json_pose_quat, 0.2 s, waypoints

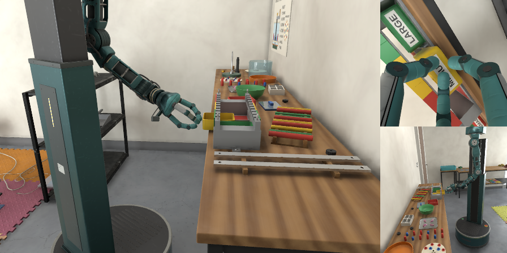R 185 -334 29, 39 -75 -53, 65 63 -42, 16, tips 0 -16 153, 14 8 152, -15 9 152. Base. Camera -569 -964 355, 71 62 -33, 65 -76 -1
{"arm": {"position": [0.185, -0.334, 0.029], "rotation": [0.335, 0.249, 0.839, -0.351], "gripper": 0.016, "thumb": [0.000, -0.016, 0.153], "index": [0.014, 0.008, 0.152], "middle": [-0.015, 0.009, 0.152]}, "base": [0.000, 0.000, 0.000]}

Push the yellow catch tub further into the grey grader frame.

{"arm": {"position": [0.187, -0.338, 0.030], "gripper": 0.015, "thumb": [0.000, -0.015, 0.152], "index": [0.013, 0.008, 0.152], "middle": [-0.014, 0.008, 0.152]}}
